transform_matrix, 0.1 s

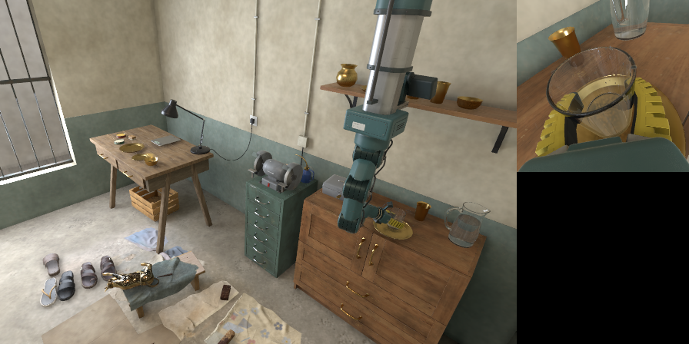R 344 -103 857, 72 -57 -39, -62 -79 0, 70. Base. Camera -1119 -426 1781, 65 60 -46, 69 -72 4
matrix: 0.308 -0.619 0.723 0.344 -0.241 -0.785 -0.570 -0.103 0.920 0.001 -0.391 0.857; gripper: 0.070
base: 0.000 0.000 0.000

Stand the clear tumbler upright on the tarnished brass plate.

matrix: 0.311 -0.619 0.722 0.344 -0.246 -0.786 -0.568 -0.104 0.918 -0.001 -0.396 0.841; gripper: 0.060
